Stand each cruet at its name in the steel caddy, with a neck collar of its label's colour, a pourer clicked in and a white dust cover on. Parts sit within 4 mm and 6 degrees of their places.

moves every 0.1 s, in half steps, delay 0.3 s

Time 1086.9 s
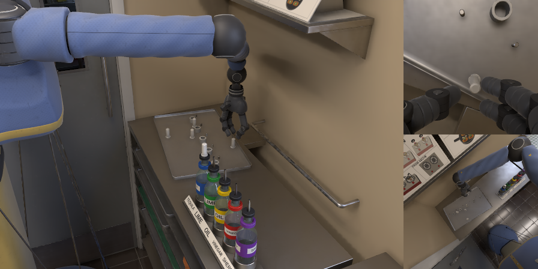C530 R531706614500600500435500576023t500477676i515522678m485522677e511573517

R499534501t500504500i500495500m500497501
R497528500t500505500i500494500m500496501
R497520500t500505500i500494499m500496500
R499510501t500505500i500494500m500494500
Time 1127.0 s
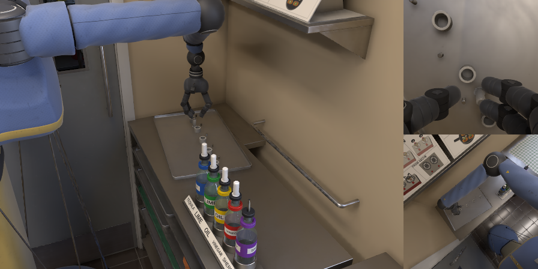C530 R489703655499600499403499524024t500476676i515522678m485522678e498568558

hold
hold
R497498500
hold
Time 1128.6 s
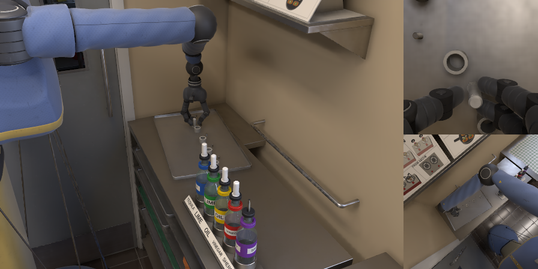C530 R488716661500600500403500525013t500482676i515517678m485517678e493578565

Rt500501500i500495500m500496500
Rt500499500i500495500m500501500
Rt500503499i500499499m500499499
Rt500507497i500498498m500497498
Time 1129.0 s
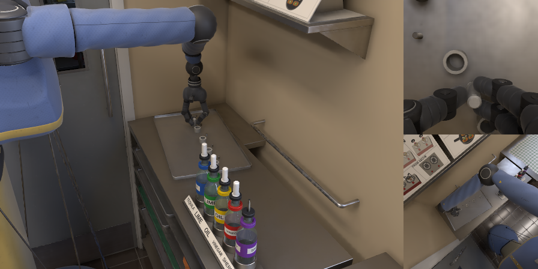C530 R488716661500600500403500525004t500486677i515512678m485513678e493578565

hold
R497486500t500505498i500497499m500496499
R499464499
R503444483i500496499e514464480
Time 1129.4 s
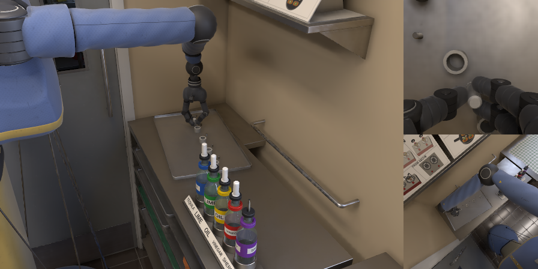C530 R488716661500600500403500525003t500487676i515511678m485513678e493578565

R505434458e525450455
R511436432500498500500t500505498i500496498m500495498
R517440412t500506498i500496498
R516450401500498503500i500495498m500494498
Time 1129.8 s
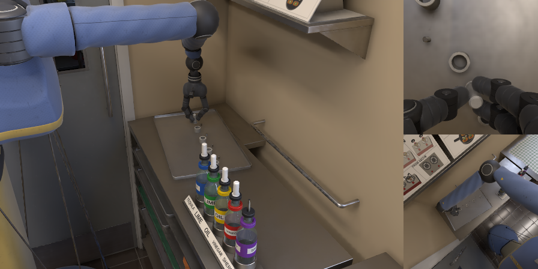C530 R489708659500600500403500525002t500487676i515510678m485513678e495574563

R518454397e538460402
R518460394499498501500
R518462397499498501500
R518466397497498503500
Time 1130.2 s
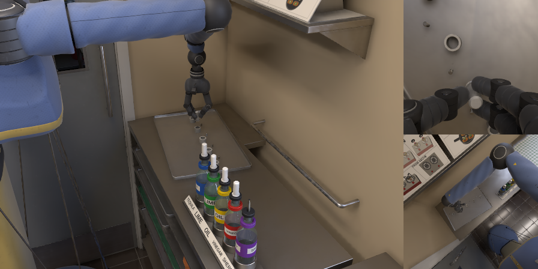C530 R492697640500600501403500524001t500487676i515510678m485512678e503564545

R519464395497498503500e519472401
R519464395e515464397
R519462395499498501500e511468395
R518464397e507472397
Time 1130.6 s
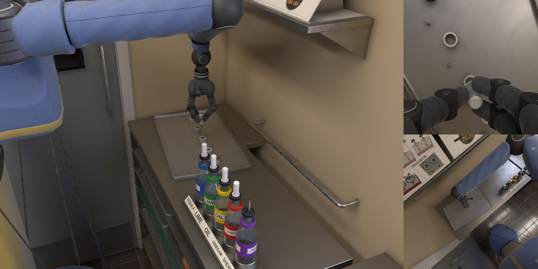C530 R497689619500600501403500522001t500487676i515510678m485512678e510556524

R518462397499498501500e502472395
R516464398e498474394
R518464397499498501500e492474394
R518464397e488476393
